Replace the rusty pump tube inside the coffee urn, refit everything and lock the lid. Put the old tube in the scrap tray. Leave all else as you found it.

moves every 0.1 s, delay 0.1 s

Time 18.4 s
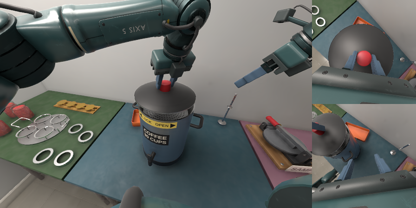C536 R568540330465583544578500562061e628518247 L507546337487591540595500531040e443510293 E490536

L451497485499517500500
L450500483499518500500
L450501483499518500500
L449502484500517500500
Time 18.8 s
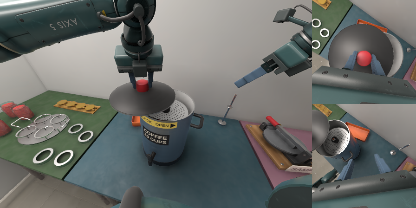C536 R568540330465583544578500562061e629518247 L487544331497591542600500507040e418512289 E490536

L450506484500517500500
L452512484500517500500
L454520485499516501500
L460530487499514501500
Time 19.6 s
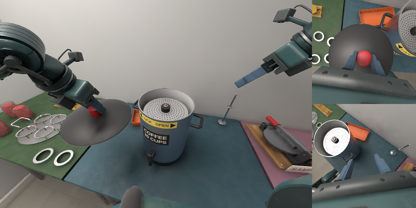C536 R568540330465583544578500562061e629518247 L450566320515591540593501463040e377537263 E490536

L496553498
L498554499
L499554499
L500554499
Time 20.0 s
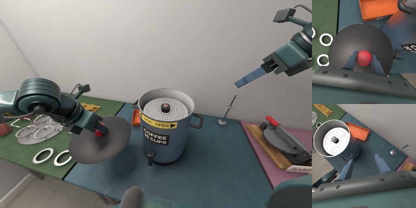C536 R568540330465583544578500562061e629518247 L449589320516591539592500462040e375548260 E490536

L500554499
L499553499
L499552499e503519499
L500547499
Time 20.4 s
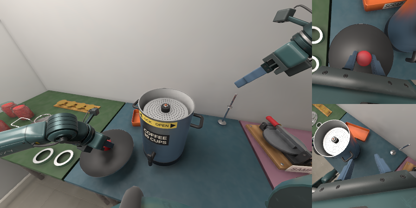C536 R568540330465583544578500562061e629518247 L448612320516591539592500462040e376558259 E490536

L500540499500501501500
L500528499
L500517500
L500507500
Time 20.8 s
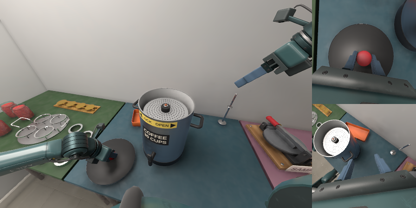C536 R568540330465583544578500562061e629517247 L448628319516591538592501461040e377564259 E490536

hold
hold
hold
R500500501500500501500
R501501501500501502500
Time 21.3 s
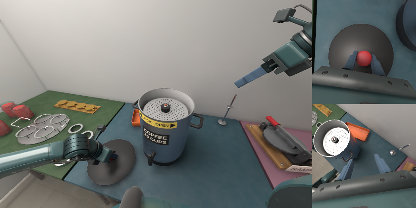C536 R568540330465583544578500562061e629518247 L448628320516591539592501461040e377564259 E490536

R503502501499502503500
R503504502499503505500
R503505503498503506500e505517505
R502507504498503508500e506523507
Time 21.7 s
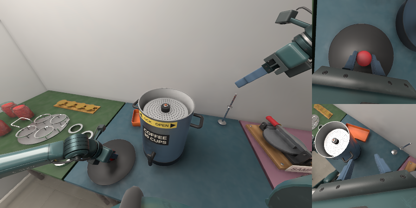C536 R569541331462581544580504560061e630520247 L448628320516591539592501461040e377564259 E490536

R501508506497504509500e506525508
R497509506496504510500e504526512
R493511507496503510500e503528515
R488512508495501509500e501529521
